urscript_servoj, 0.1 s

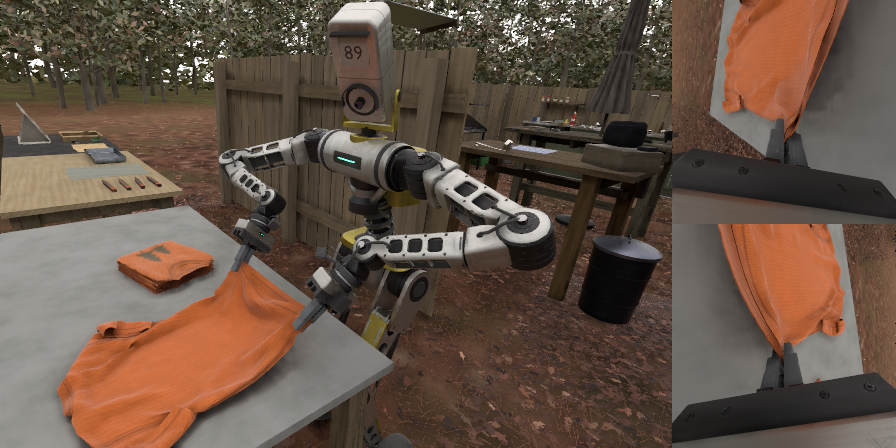R joints 70 44 -102 133 17 -69 6, 401 -72 878, 64 28 -71, 74 3 68, 3. L joints 63 78 -97 139 16 -49 -4, 387 225 877, 67 -21 -72, -74 -4 -67, 3. Torso joints 408. Base. Camera 733 772 1347, -57 -74 -35, -80 60 6
servoj([1.2166, 0.7661, -1.7774, 2.3158, 0.2993, -1.2096, 0.1015]) # right
rq_move(249) # right
servoj([1.0914, 1.3597, -1.6956, 2.4222, 0.2794, -0.8622, -0.0753]) # left
rq_move(249) # left
set_torso([0.408])
set_base([0.000, 0.000, 0.0000])

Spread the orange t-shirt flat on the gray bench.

servoj([1.1808, 0.7621, -1.8024, 2.3333, 0.3218, -1.2266, 0.1159]) # right
rq_move(255) # right
servoj([1.0559, 1.3717, -1.7294, 2.4382, 0.2873, -0.8557, -0.0772]) # left
rq_move(254) # left
